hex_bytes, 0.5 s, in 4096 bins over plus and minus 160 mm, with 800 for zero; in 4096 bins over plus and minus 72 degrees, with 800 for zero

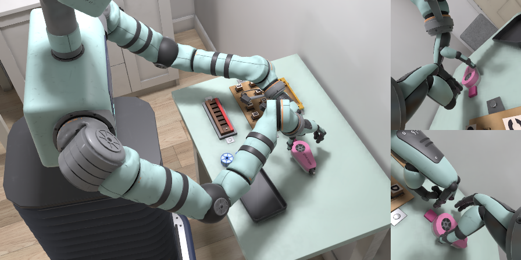R 235 1114 826, 0 100 0, 94 0 34, 70, tips 13 -2 104, 18 81 105, 3 80 105. L 219 1120 873, 30 88 -36, -56 47 68, 0, tips 18 -37 67, 15 -40 104, 6 -36 63. Base. Camera 1959, -5 78 62, 100 6 0

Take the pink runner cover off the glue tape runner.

8047C585D8008008004307FE84F8038017C78068007BD80084F7EE879800800800FFF800800800800800800800800800800800800
